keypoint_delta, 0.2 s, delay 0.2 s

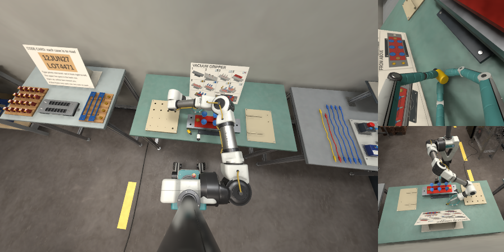R 106 930 521, 73 68 6, -65 72 -23, 18, tips 0 -13 197, 15 7 198, -14 6 198. Base. Camera 955, 0 93 36, 100 0 0

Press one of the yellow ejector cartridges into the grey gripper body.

R501441492462543480477513479t500505499i486496496m514496496 B500500500
